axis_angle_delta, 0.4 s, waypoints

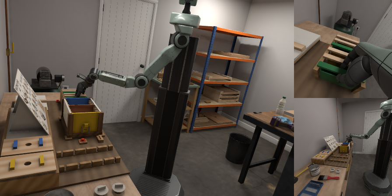R 301 -677 128, 25 -24 -94, -74 -68 -2, 10, tips 19 36 149, 21 77 150, 8 52 90, -13 49 79. Base. Camera 1653 257 679, -92 -25 -29, -31 94 15

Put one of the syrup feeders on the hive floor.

position: -0.1 0.0 -0.2; rotation: -0.74 -0.49 -0.45 0.1; gripper: 0.5; thumb: 0.0 0.5 0.0; index: 0.0 -0.4 0.0; middle: 0.0 0.0 0.0; ring: 0.0 0.0 0.0
base: 0.0 0.0 0.0
